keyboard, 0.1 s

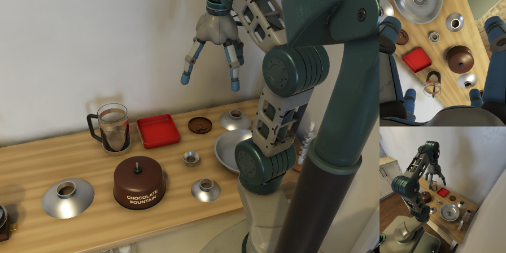R 77 491 815, 0 100 0, -83 0 -55, 160, tips 0 -91 158, 92 0 158, 0 92 158, -92 0 158. Camera 914, 2 65 76, 100 -2 0

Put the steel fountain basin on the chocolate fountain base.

> d7 f13 w3 e4 x18 thumb 0 2 0 index -1 0 0 middle 0 -1 0 ring 1 0 0
